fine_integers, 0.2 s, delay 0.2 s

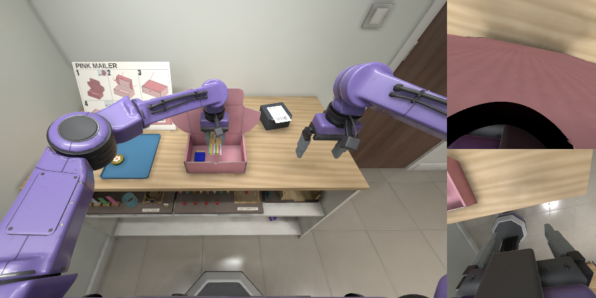R 450 -270 219, 0 0 -100, -2 -100 0, 94. L 596 31 107, 0 1 -100, 0 -100 -1, 46. Base. Head 0 50. Camera 127 0 619, 64 0 -77, 0 -100 0
45019,-27000,21915,-31403,378,-11,9400,59627,3064,10716,-31345,-63,12,4637,0,0,0,-14,8735

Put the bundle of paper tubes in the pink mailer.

45026,-27028,21917,-31400,379,-12,9400,60524,3010,5571,-31418,-63,22,3640,1,0,-2,-6,8733
